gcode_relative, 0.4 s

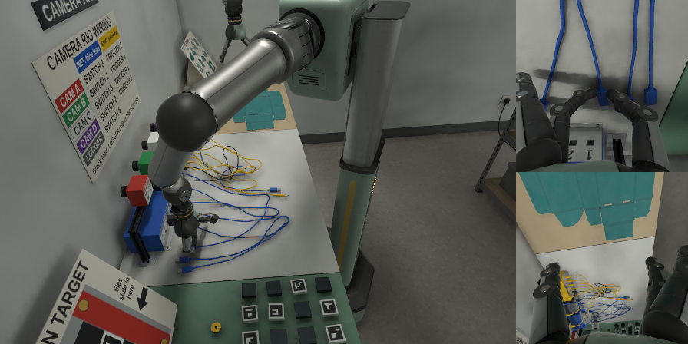R 516 -276 337, 0 0 -100, -91 -42 0, 126, tips 0 -76 145, 23 102 129, 0 74 147, -23 102 129. L 286 491 18, 1 0 -100, -40 92 0, 12, tips 0 16 145, 23 -99 132, 0 -15 146, -23 -100 131. Base. Camera -209 936 791, 38 -69 -62, -90 -44 -5

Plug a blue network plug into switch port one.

T1 G91 G1 X-0.3 Y0.0 Z0.2
T2 G91 G1 X9.1 Y-1.6 Z21.0 A0.0 B0.0 C-1.0 S0.1
T2 M100 (thumb) 0.0 -0.9 0.4
T2 M100 (index) 0.0 9.6 7.0
T2 M100 (middle) 0.0 0.5 0.4
T2 M100 (ring) 0.0 7.2 5.3
